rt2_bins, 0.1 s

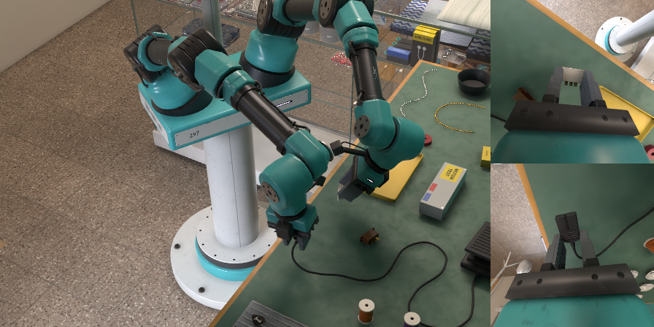R 802 -170 72, -4 15 -99, 81 59 5, 27. L 717 12 67, -32 -47 -82, -81 58 -2, 32. Camera 1705 -646 1183, -70 29 -66, 43 90 -6

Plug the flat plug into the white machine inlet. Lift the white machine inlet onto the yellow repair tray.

0 114 136 131 131 126 105 252 126 131 135 128 121 134 255
